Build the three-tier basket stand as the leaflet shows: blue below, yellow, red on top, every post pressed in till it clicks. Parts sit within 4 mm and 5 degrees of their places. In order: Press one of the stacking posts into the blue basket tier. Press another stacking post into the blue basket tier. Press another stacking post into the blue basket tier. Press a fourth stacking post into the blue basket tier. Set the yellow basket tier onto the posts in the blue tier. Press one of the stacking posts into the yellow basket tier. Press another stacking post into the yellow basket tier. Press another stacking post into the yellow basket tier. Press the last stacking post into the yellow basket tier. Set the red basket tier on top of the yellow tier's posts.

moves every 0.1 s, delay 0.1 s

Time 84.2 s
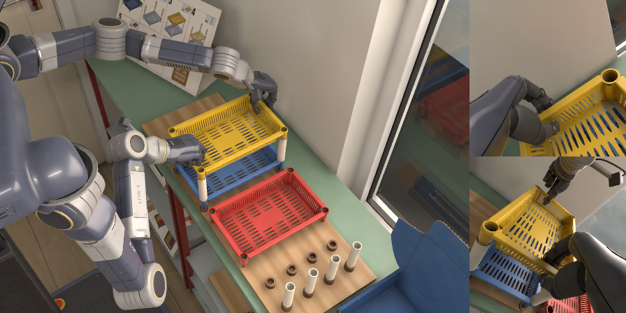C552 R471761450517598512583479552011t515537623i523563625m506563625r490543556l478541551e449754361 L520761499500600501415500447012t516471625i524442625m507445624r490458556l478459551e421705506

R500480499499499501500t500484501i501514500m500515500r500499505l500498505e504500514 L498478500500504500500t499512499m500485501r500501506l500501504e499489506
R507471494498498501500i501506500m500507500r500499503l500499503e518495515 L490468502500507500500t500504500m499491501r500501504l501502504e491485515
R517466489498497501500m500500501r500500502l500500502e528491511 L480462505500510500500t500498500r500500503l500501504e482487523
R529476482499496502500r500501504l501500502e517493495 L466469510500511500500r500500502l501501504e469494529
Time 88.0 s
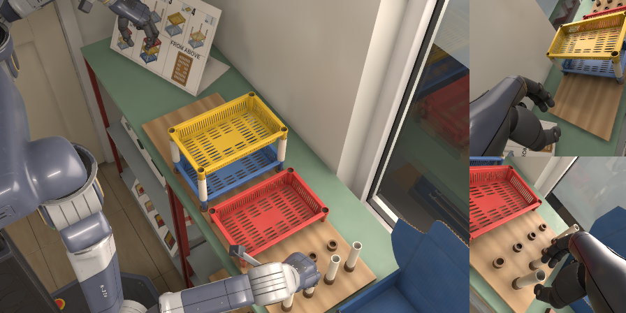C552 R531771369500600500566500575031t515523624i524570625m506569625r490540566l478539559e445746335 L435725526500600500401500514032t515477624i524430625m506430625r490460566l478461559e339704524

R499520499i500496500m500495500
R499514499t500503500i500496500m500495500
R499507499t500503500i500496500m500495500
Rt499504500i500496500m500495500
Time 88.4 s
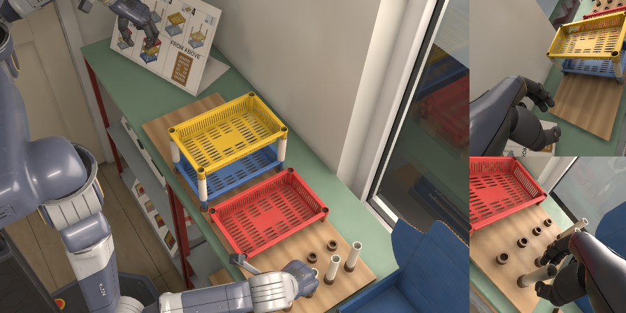C552 R531779369500600500566500575023t516526624i524565625m506564625r490540566l478539559e443748337 L435725526500600500401500514032t515477624i524430625m506430625r490460566l478461559e339704524

Ri500496500m500495500
R499497500t500504500i500496500m500494499
R499489500t500499500i500496500m500500499
R500478500i500496500
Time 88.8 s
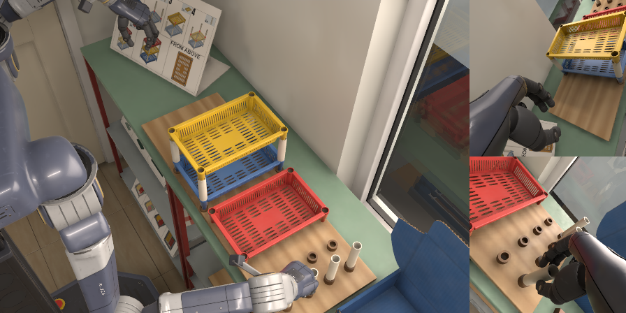C552 R531778369500600500566500575017t515528625i524561625m506559626r490540566l478539559e443748337 L435725526500600500401500514032t515477624i524430625m506430625r490460566l478461559e339704524

R499463500t500503499i499500500m500498499
R499452503t501513497i499497499m500494498r500500499e518484483
R498450513t502519495i499494498m499491497r500500497l501500497e522482484
R496454524t502519494i499492497m499491496
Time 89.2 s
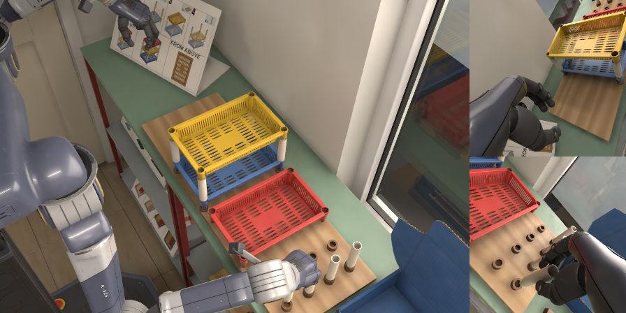C552 R531761370501600500566500575016t515529624i524560625m507559625r490540566l478539559e450742331 L435725526500600500401500514032t515477624i524430625m506430625r490460566l478461559e339704524

R494462536t501519495i498491497m499490496r500500497
R493471545t501518494r500500497l501501497
R492476549t501519494i498490496
R492477550m500490496r500500497e531487509
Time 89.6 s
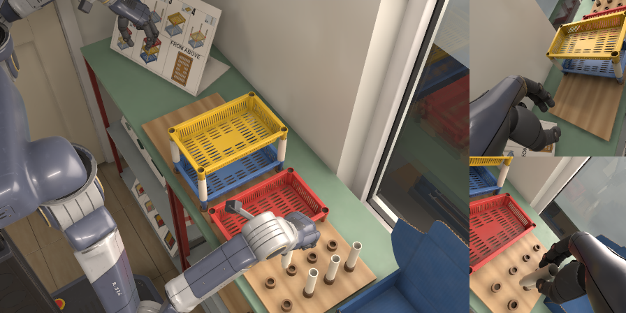C552 R529746387500600500566500575014t516530624i523560625m506559625r490540562l479539555e461737333 L435725526500600500401500514032t515477624i524430625m506430625r490460566l478461559e339704524

R492477550m500489495r500500497l500500498e533484512
R492477549e534483517
R492478549t501521493r500501497l500500498e534482522
R492478550l500501499e534481526
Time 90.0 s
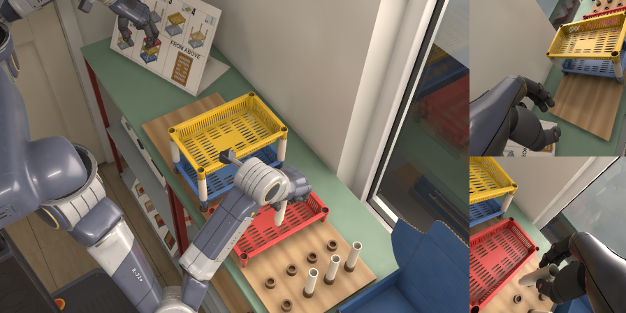C552 R526736410500600500566500575014t516530624i524560625m506558625r490540559l479540553e476730339 L435725526500600500401500514032t515477624i524430625m506430625r490460566l478461559e339704524

R492480550l500501499e532480529
R492482551t501522492i498489496m499488494r499501499
R492485552
R492488552r499501499l500501499
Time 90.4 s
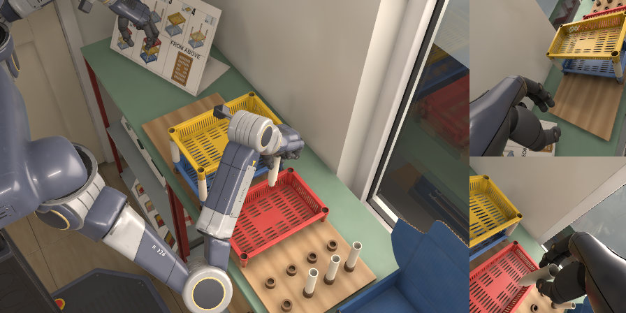C552 R523728432500600500566500575014t515530624i524560625m506558625r490541557l479541552e489721354 L435725526500600500401500514032t515477624i524430625m506430625r490460566l478461559e339704524

R492492553
R492495553e514482541
R492498553
R492499553
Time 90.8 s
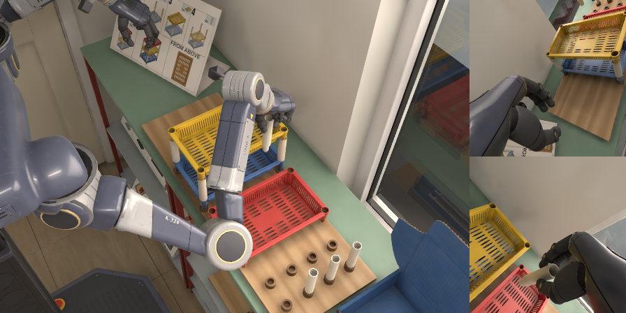C552 R520725456500600499566500575013t515531624i523560625m505558625r490542556l478542551e496714372 L435725526500600500401500514032t515477624i524430625m506430625r490460566l478461559e339704524

R491500554
R491500553
R492500553e496482544
R493500553
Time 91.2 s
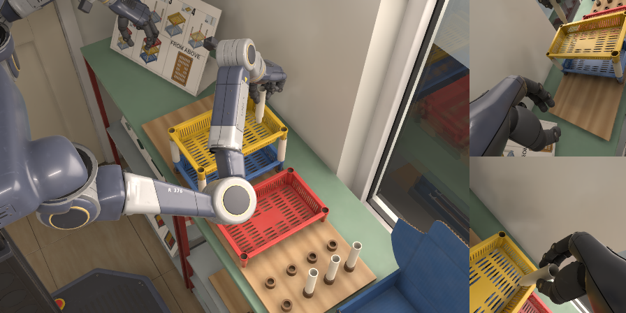C552 R516725480500600499566500575013t515531624i523560625m505558625r490542556l478542551e495707392 L435725526500600500401500514032t515477624i524430625m506430625r490460566l478461559e339704524

R493500553
R493500550
R494504539t500521493r500501499
R496509526
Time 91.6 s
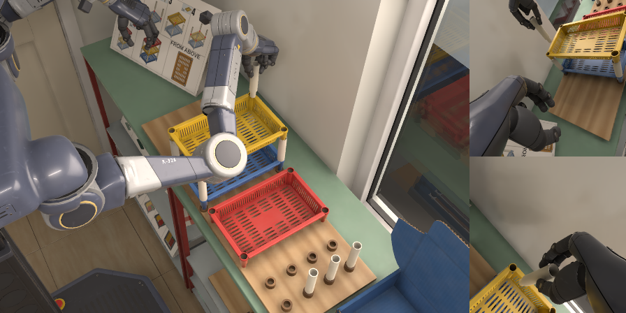C552 R513725504500600499566501575013t515531624i523560625m505558625r490542556l478542551e489700411 L435725526500600500401500514032t515477624i524430625m506430625r490460566l478461559e339704524

R499509512
R501506502
R501504497
R500503497
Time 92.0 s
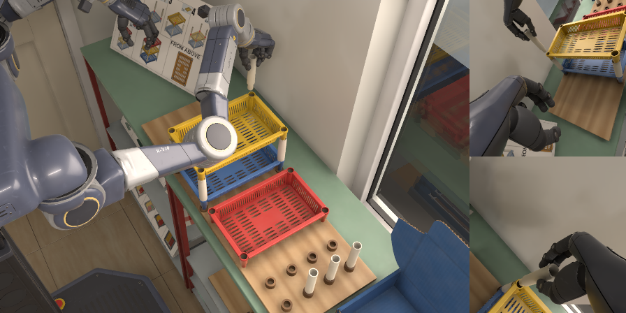C552 R512729509500600500566500575013t515530624i523560625m505558625r490543556l478542551e487700414 L435725526500600500401500514032t515477624i524430625m506430625r490460566l478461559e339704524

hold
R500500499
hold
hold
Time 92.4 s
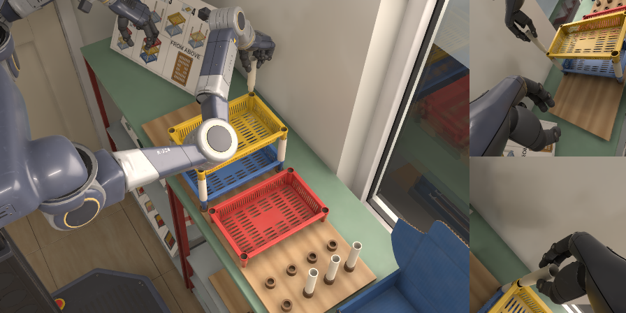C552 R513730509501600500566500575013t515530624i523560625m505558625r490543556l478542551e487701413 L435725526500600500401500514032t515477624i524430625m506430625r490460566l478461559e339704524

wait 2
R499499497
R499499496
R500499497
hold
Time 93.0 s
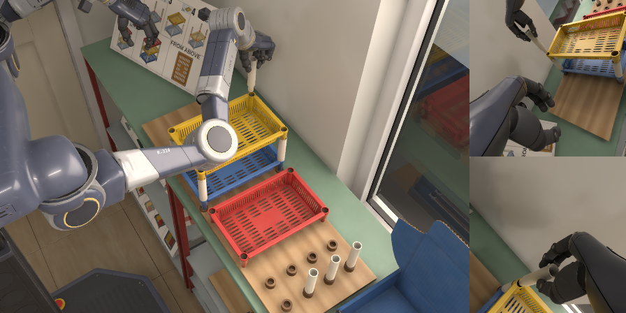C552 R512730508501600500566500575013t515530624i523560625m505558625r490543556l478542551e487701413 L435725526500600500401500514032t515477624i524430625m506430625r490460566l478461559e339704524

hold
hold
R499500498
R500503498
R500505498
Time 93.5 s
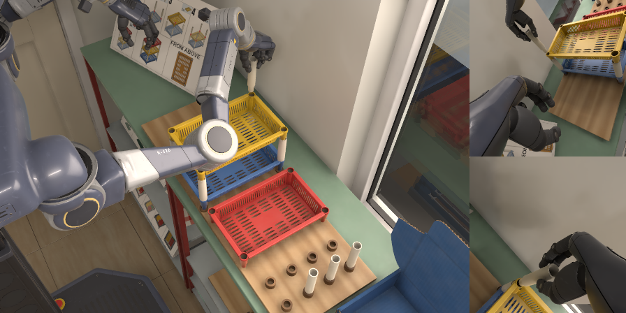C552 R513730509501600500566500575013t515530624i523560625m505558625r490543556l478542551e487701413 L435725526500600500401500514032t515477624i524430625m506430625r490460566l478461559e339704524

R500505499
R500505499
R501505498
R502504498
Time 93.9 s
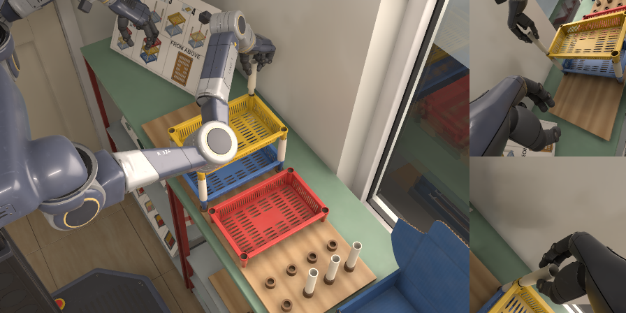C552 R513733509500600500566500575013t515530624i523560625m505558625r490543556l478542551e487703413 L435725526500600500401500514032t515477624i524430625m506430625r490460566l478461559e339704524

R502504498
R501504499
R500504498e501498500
R498505498
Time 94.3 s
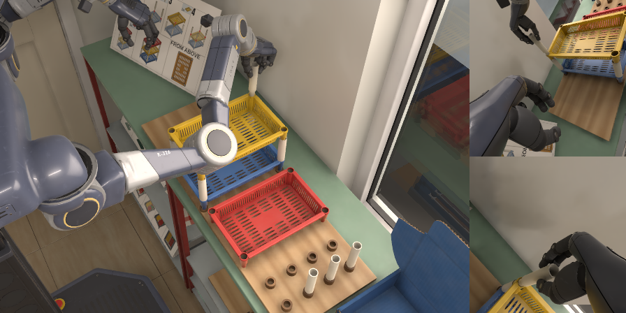C552 R514735509500600500566500575013t515530624i523560625m505558625r490543556l478542551e487703412 L435725526500600500401500514032t515477624i524430625m506430625r490460566l478461559e339704524

R498505498
R499505499
R499504499
R499505498t499521493m500488494
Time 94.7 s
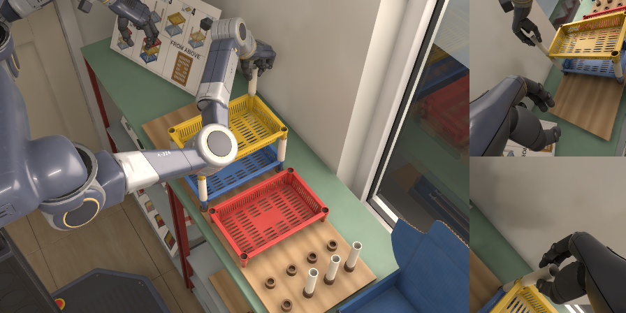C552 R513738509501600500566500575013t515530624i523560625m505558625r490543556l478542551e487704412 L435725526500600500401500514032t515477624i524430625m506430625r490460566l478461559e339704524

R499505498
R500505498
R500505498t500518494i499492497m500489495
R500506498t500516495i499493497m500490495
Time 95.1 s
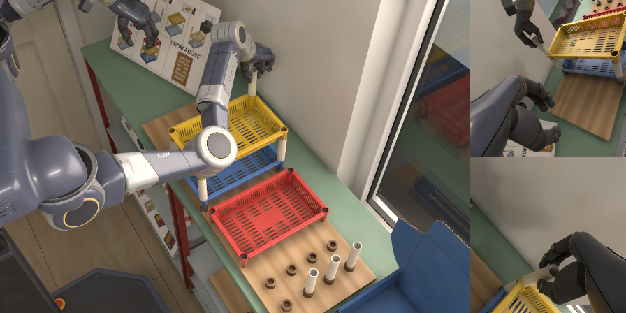C552 R513739509501600500566499575013t513530624i523559625m506558625r490543556l478542551e486705412 L435725526500600500401500514032t515477624i524430625m506430625r490460566l478461559e339704524

R500508498t501518494i499492497m500489495
R500510498t501521493i498492497
R500512498499500501500t502523493m499488495
R500514498
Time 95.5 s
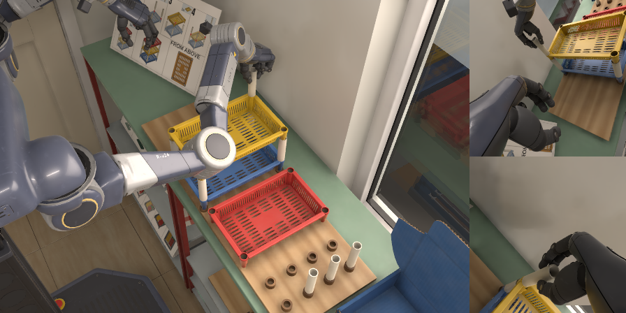C552 R513740509501600501566499575014t513529624i523558624m507558624r490543556l478542551e486706412 L434725526500600500401500514032t515477624i524430625m506430625r490460566l478461559e339704524

R501500499500500500500t504524492i498491497m499489496
R501499498
hold
hold
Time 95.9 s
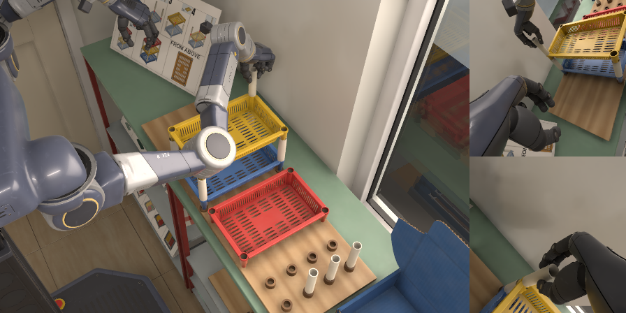C552 R513740509501600501566499575014t514530624i523559625m507558625r490543556l478542551e486705412 L435725526500600500401500514032t515477624i524430625m506430625r490460566l478461559e339704524

R499501497
hold
hold
R500501498499501501500t502516495i499493497m499492496
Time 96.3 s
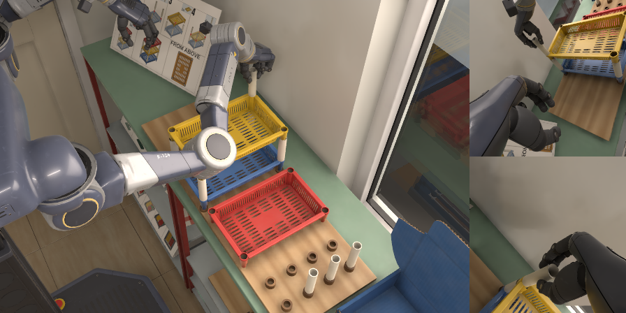C552 R513740509501600501566499575014t514530624i523559625m507558625r490543556l478542551e486706412 L435725526500600500401500514032t515477624i524430625m506430625r490460566l478461559e339704524

R500500497t500505499i500498499m500498499
Rt500499500i500501500m500501500
R500498497t500498500i500502500m500502500
R500496498t500497500i499503500m500503500
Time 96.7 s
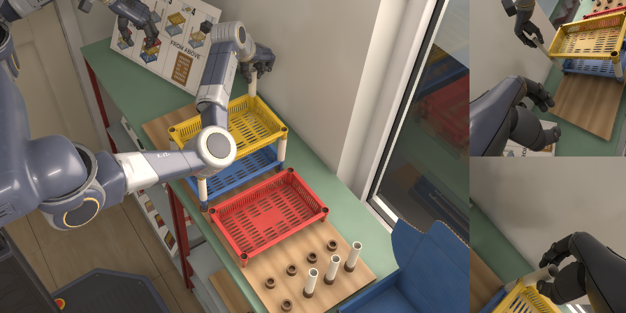C552 R513739509500600500566500575017t514528624i524561625m506560625r490543556l478542551e486705412 L435725526500600500401500514032t515477624i524430625m506430625r490460566l478461559e339704524

R500491498t500496500i500505500m500505500r500500501
R499477497t501490500i500512500m500513500r500499502l500499501
R500466493t501494500r500498506l501498505
R505469477m500508500r500499504l500499504
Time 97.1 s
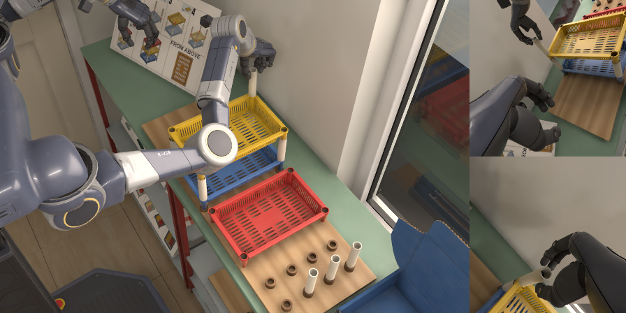C552 R513731508500600500566500575036t515520624i523571625m506571625r490541558l478541552e487702412 L435725526500600500401500514032t515477624i524430625m506430625r490460566l478461559e339704524

R510480459r500499507l501499506e517502470
R513491448e518510459
R513497444r500499505l501499504e515514456
R513500444r500500502l500500502
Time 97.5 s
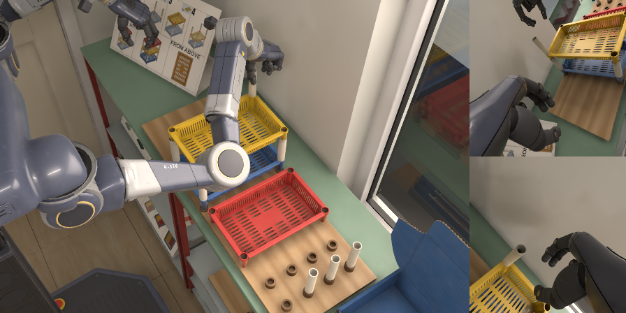C552 R518725488501600500566499575038t515520624i523573625m506573625r490540565l479539558e494705396 L435725526500600500401500514032t515477624i524430625m506430625r490460566l478461559e339704524

R513500445
R513500445l500500501
R512500445e501512457
R512502445e498511457
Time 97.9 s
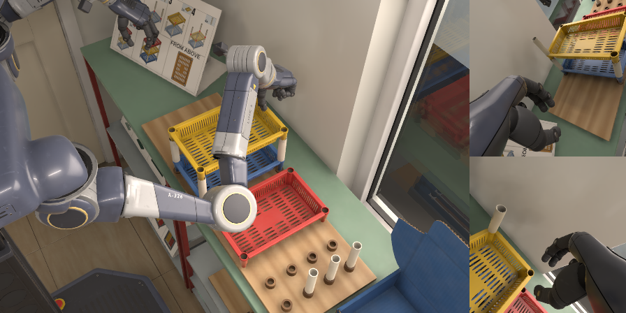C552 R524725465501600500566499575038t515520624i523573625m506573625r490540566l479539560e496712376 L435725526500600500401500514032t515477624i524430625m506430625r490460566l478461559e339704524

R513503444
R513506445
R513509446
R513512447
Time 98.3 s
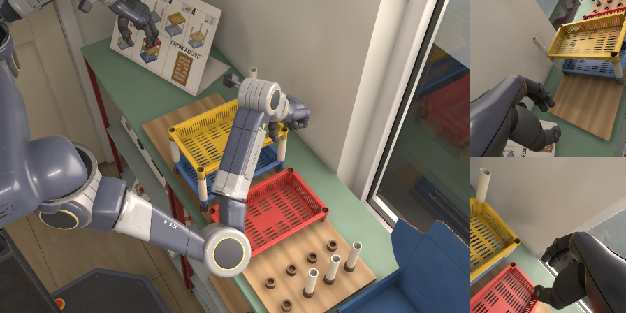C552 R530728441501600500566499575038t515520624i523573625m506573625r490540566l479539560e491719359 L435725526500600500401500514032t515477624i524430625m506430625r490460566l478461559e339704524

R512514448e482514465
R512518450
R512521450
R511524451
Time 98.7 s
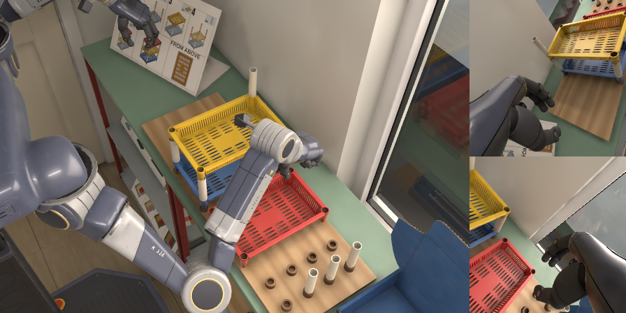C552 R535736419500600500566500575038t515520624i523573625m506573625r490540566l479539560e482727345 L435725526500600500401500514032t515477624i524430625m506430625r490460566l478461559e339704524

R511525452
R511526453e476512481
R511526452
R511526452
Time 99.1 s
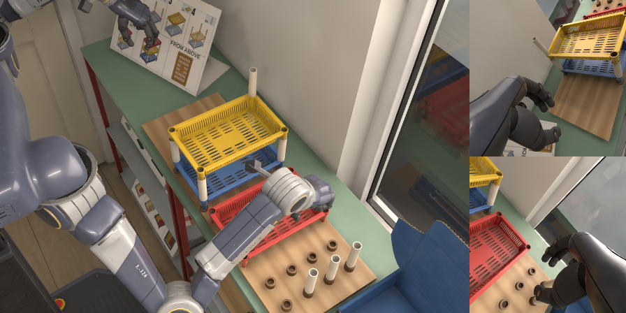C552 R541747398500600500566500575038t515520624i523573625m506573625r490540566l479539560e470733336 L435725526500600500401500514032t515477624i524430625m506430625r490460566l478461559e339704524

R511526453
R510530458
R508533465
R504530478
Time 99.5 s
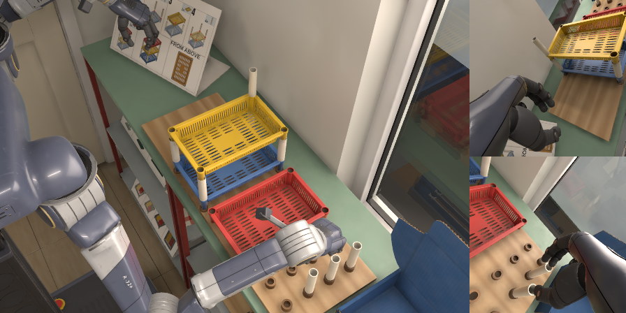C552 R545761379500600500566500575038t515520624i523573625m506573625r490540566l479539560e463737334 L435725526500600500401500514032t515477624i524430625m506430625r490460566l478461559e339704524

R501524491e493505500
R499514498
hold
hold
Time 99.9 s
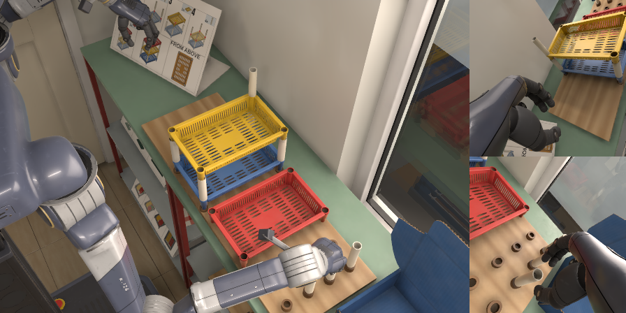C552 R546768377500600500566500575038t515520624i523573625m506573625r490540566l479539560e460739334 L435725526500600500401500514032t515477624i524430625m506430625r490460566l478461559e339704524

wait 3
R499499501
hold
R499500501
hold
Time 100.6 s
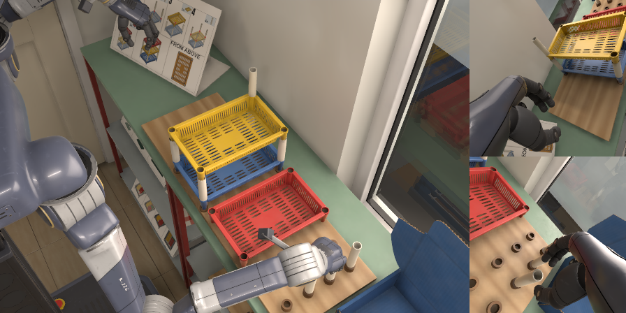C552 R546767378500600500566500575038t515520624i523573625m506573625r490540566l479539560e460739334 L435725526500600500401500514032t515477624i524430625m506430625r490460566l478461559e339704524

hold
hold
R499505499t500505500i500496500m500495500
R499511500
R498518500m500495500
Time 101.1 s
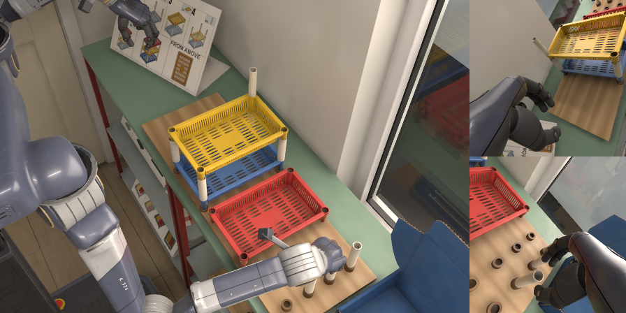C552 R546769378500600500566500575034t515522624i523572625m506571625r490540566l479539560e460740335 L435725526500600500401500514032t515477624i524430625m506430625r490460566l478461559e339704524

R498522500t500504500i500497500m500495500
R499519499t500504500i500497500m500495500
R498514500t500504500i500497500m500495500
R499507500t500504500i500497500m500495500
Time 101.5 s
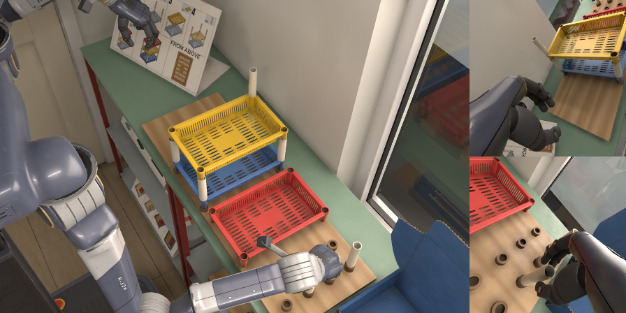C552 R545778378500600500566500575024t515527624i523568625m506565625r490540566l479539560e457742337 L435725526500600500401500514032t515477624i524430625m506430625r490460566l478461559e339704524

R499502499t500504500i500497500m500495500
Rt500504500i500497500m500495500
R499497500t500499500i500497501m500500499
R499489500i500497501
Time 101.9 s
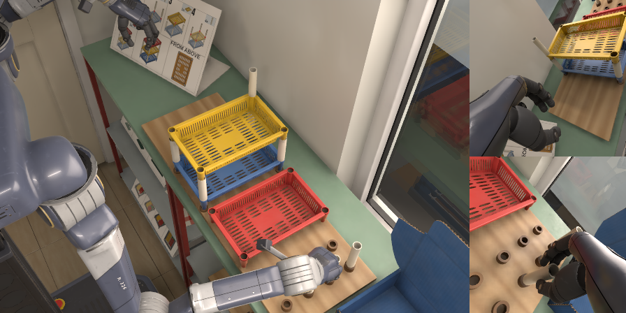C552 R545779378500600500566500575018t515530625i523564625m506561626r490540566l479539560e457743337 L435725526500600500401500514032t515477624i524430625m506430625r490460566l478461559e339704524

R499479499500499500500i500496500
R499465500i500494500
R499454503500499500500i500494500e515484489
R498451511500498500500t500505499i500498499e519481490
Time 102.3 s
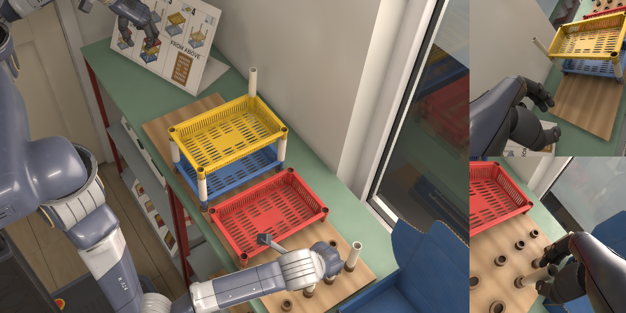C552 R545767378500600500566500575018t515528625i524560626m506562625r490540566l479539560e461738334 L435725526500600500401500514032t515477624i524430625m506430625r490460566l478461559e339704524

R496454520t501511497i499497498m500497499r500500498l500500498
R495462533500499500500t501514497i499497498m500496499r500500497l501500497
R494471542500499500500t502511497i499495498
R493476547500498500500t502512497i499492497m499495498r500500497l501501497
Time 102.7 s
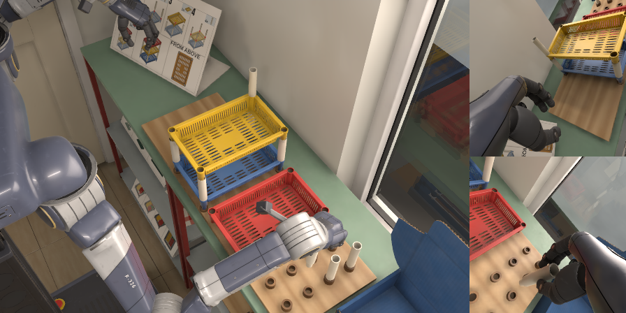C552 R544749389500600500564500577015t515531624i524561626m507562625r490540564l479539558e470732335 L435725525500600500401500514032t515477624i524430625m506430625r490460566l478461559e339704524

R493477548t502514496i498490497m499493497r500500497
R493478548501499500500l500500498e526484516
R493478547501499500500t502515496r500500497l500500498
R493478547500499500500l500500498
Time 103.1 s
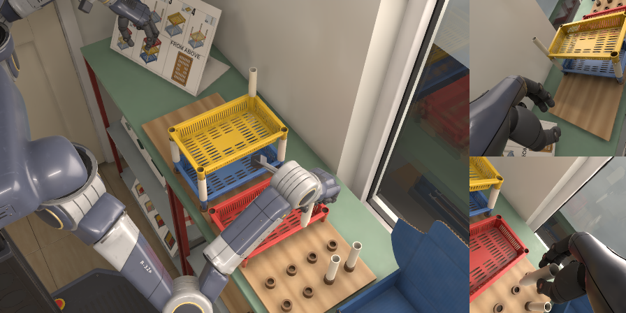C552 R541740411500600500562500578014t515531624i524560626m506560624r490540561l479540555e481726342 L435725526500600500401500514032t515477624i524430625m506430625r490460566l478461559e339704524

R493479548500499500500
R493480549501498500500r500501498l500501498
R493481549
R493483549500499500500e519479533
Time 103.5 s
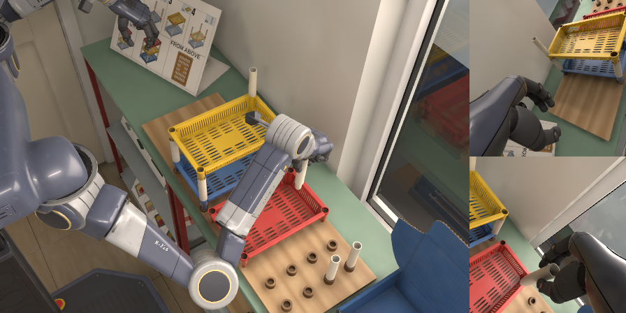C552 R539731432500600500561500580014t515531624i523560626m506560624r490541558l479541553e491718355 L435725526500600500401500514032t515477624i524430625m506430625r490460566l478461559e339704524

R493486549500499500500r500501499l500501499e516479535
R493490550501499499500e512483537
R492493551501499499500e509484539
R492496551500498499500t502516495r499501499
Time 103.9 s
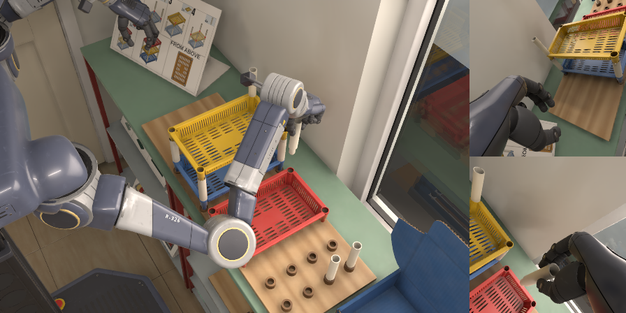C552 R536726455500600500559500580014t515531624i523560626m506560624r490542557l478542551e497710371 L435725526500600500401500514032t515477624i524430625m506430625r490460566l478461559e339704524

R493499549t502518494i498489496m500493497
R494506537t503521493i498488496m500492497r500501499
R497509522501500500500i498487495m500491496
R498509509
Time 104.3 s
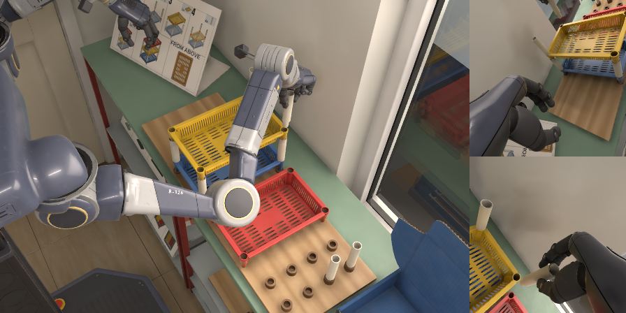C552 R533727474500600499558501581014t515531624i523560626m506560624r490542556l478542551e497707384 L435725526500600500401500514032t515477624i524430625m506430625r490460566l478461559e339704524

R499506501t502514496i498490497m500494498
R500504498
R500502498
R500501498
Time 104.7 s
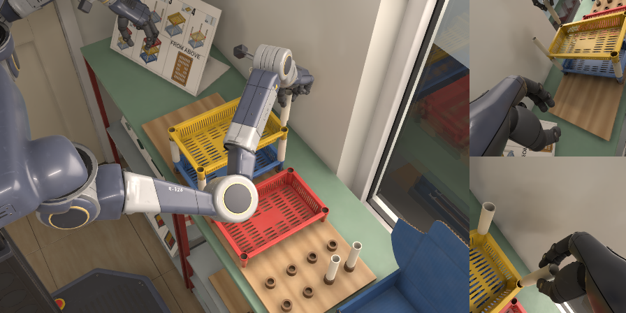C552 R533729475500600500558500581014t514531624i523560626m506561625r490543556l478542551e497708385 L435725526500600500401500514032t515477624i524430625m506430625r490460566l478461559e339704524

hold
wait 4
R499500498
hold
hold
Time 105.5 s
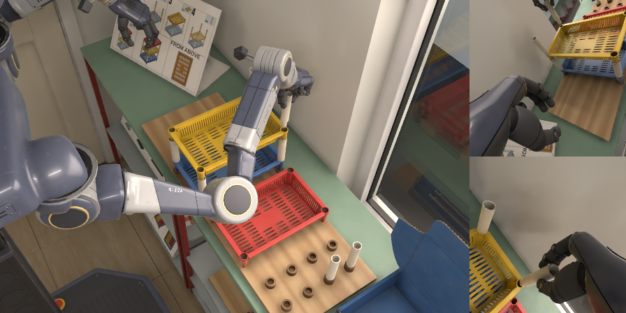C552 R533730475500600500558500581014t514531624i523560626m506560625r490543556l478542551e496709384 L435725526500600500401500514032t515477624i524430625m506430625r490460566l478461559e339704524

hold
R499500498
R500502498
R500504499
R500505499
R500505499
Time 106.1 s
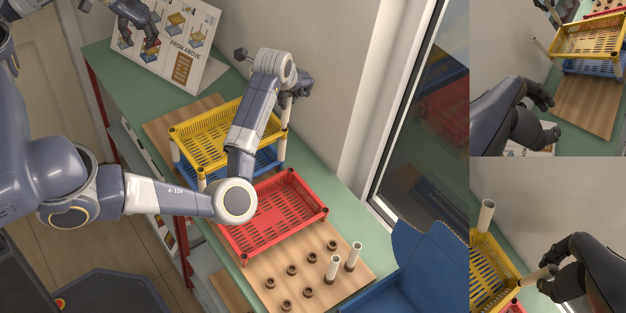C552 R534731475500600500558500581014t514531624i523560626m506560625r490543556l478542551e496709384 L435725526500600500401500514032t515477624i524430625m506430625r490460566l478461559e339704524

R501504499
R501504499
R501504499
R501504499
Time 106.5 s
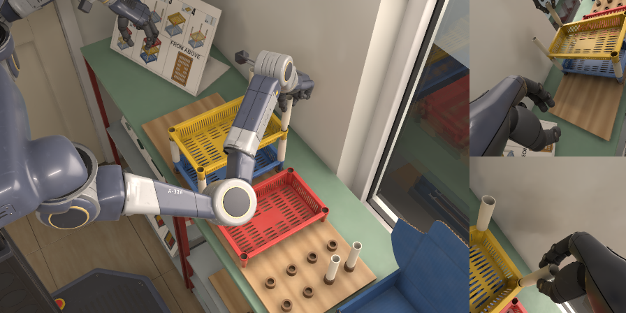C552 R534734475500600500558500581014t514531624i523560626m506560625r490543556l478542551e496710384 L435725526500600500401500514032t515477624i524430625m506430625r490460566l478461559e339704524

R499505499
R498505498
R498505497
R498505498
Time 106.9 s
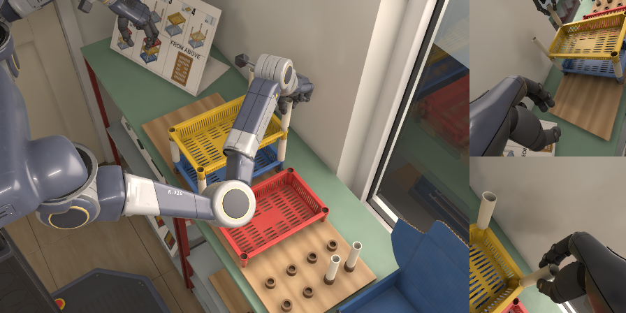C552 R534736475500600500558500581014t514531624i523560626m506560625r490543556l478542551e495712384 L435725526500600500401500514032t515477624i524430625m506430625r490460566l478461559e339704524

R498505498
R499504498
R499505498
R499505499
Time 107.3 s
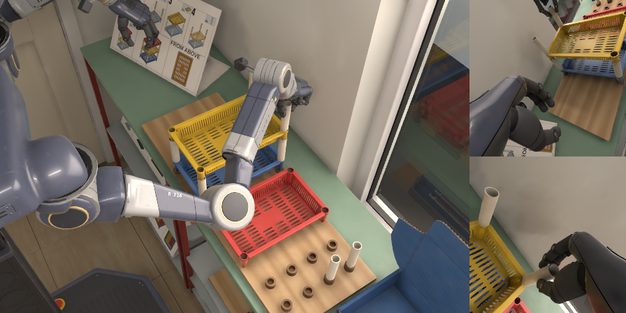C552 R534738475500600500558500581014t514531624i523560626m506560625r490543556l478542551e495713383 L435725526500600500401500514032t515477624i524430625m506430625r490460566l478461559e339704524

R499505499
R499505498
R499507498t503517495i498489496m500493497e500500499
R500509498t503520493i498488495
